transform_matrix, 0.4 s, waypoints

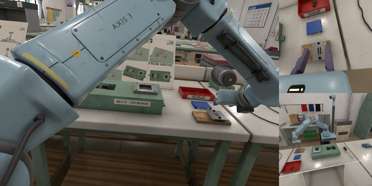R 494 -493 74, 80 1 -60, 1 -100 -1, 44. Base. Camera -56 -173 298, 93 -1 -36, 3 -100 8
matrix: 0.605 0.011 0.796 0.494 0.002 -1.000 0.012 -0.493 0.796 -0.006 -0.605 0.074; gripper: 0.044
base: 0.000 0.000 0.000

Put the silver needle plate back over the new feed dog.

matrix: 0.593 0.015 0.805 0.494 0.008 -1.000 0.012 -0.498 0.805 -0.001 -0.593 0.062
